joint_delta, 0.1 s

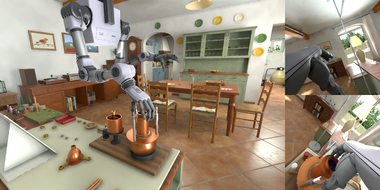R joints 6 -1 94 -3 -62 0, 523 -269 222, 2 -4 -100, 100 0 2, 78, tips 15 0 124, 25 93 125, 5 94 125, -15 93 122, -37 91 108. L joints -20 6 135 11 -35 12, 457 249 426, 66 -26 -71, -75 -13 -65, 96, tips 15 12 123, 26 -105 124, 5 -106 125, -16 -106 122, -40 -102 103. Torso joints 706. Base. Camera 836 -771 467, -51 83 -25, 85 52 -1

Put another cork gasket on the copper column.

R505501556502438497501t500500500i500500500m500501500r500500500l500502500 B500500500
